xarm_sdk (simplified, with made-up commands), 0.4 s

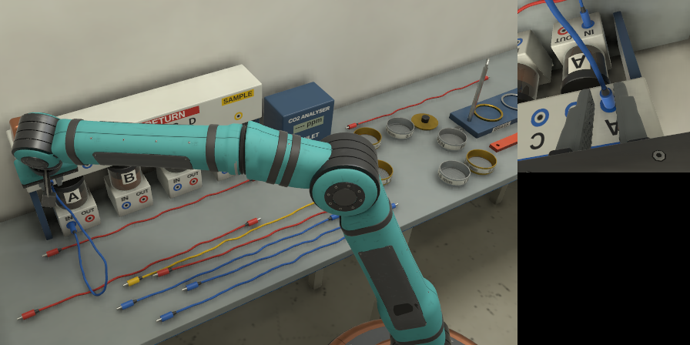R 531 720 221, 49 7 -87, -13 99 0, 21. Camera -466 633 1056, 69 -27 -67, -36 -93 1
arm.set_servo_cartesian([530.8, 719.9, 220.6, 179.8, 30.0, -172.7])
arm.set_gripper_position(162)

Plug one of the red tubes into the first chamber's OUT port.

arm.set_servo_cartesian([456.6, 693.9, 253.0, 180.0, 29.9, -163.9])
